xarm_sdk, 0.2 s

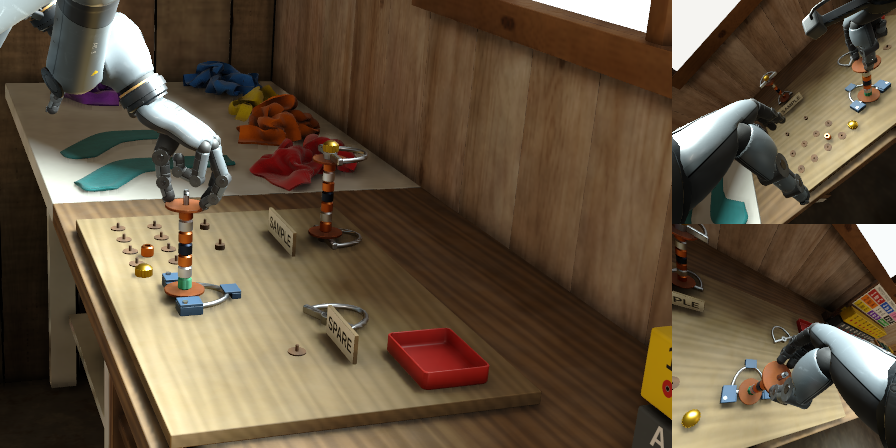R 521 52 173, -1 0 -100, 84 -54 -1, 36, tips 17 19 123, 26 69 125, 6 73 124, -13 41 61. L 441 300 240, -1 0 -100, -99 16 1, 96, tips 17 13 122, 29 -106 123, 6 -107 125, -18 -107 121. Base. Camera 116 -1359 630, 39 87 -32, 92 -39 7
right.set_servo_cartesian([521.4, 51.8, 173.3, -179.5, 0.3, 57.6])
right.set_gripper_position(316)
right.move_thumb(16.7, 18.9, 123.5)
right.move_index(25.5, 69.1, 124.5)
right.move_middle(5.6, 73.0, 124.3)
right.move_ring(-13.3, 40.5, 60.6)
left.set_servo_cartesian([441.1, 300.3, 240.1, 179.5, 0.0, -99.3])
left.set_gripper_position(850)
left.move_thumb(16.9, 12.7, 121.9)
left.move_index(29.1, -106.0, 123.5)
left.move_middle(5.6, -106.9, 124.6)
left.move_ring(-18.0, -107.0, 121.0)
base.move(0.0, 0.0, 0.0)

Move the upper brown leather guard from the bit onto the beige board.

right.set_servo_cartesian([521.5, 51.9, 178.2, -179.4, 0.3, 57.6])
right.set_gripper_position(183)
right.move_thumb(17.7, 27.9, 122.5)
right.move_index(25.0, 62.5, 123.4)
right.move_middle(5.6, 69.0, 123.3)
right.move_ring(-13.2, 40.5, 58.5)
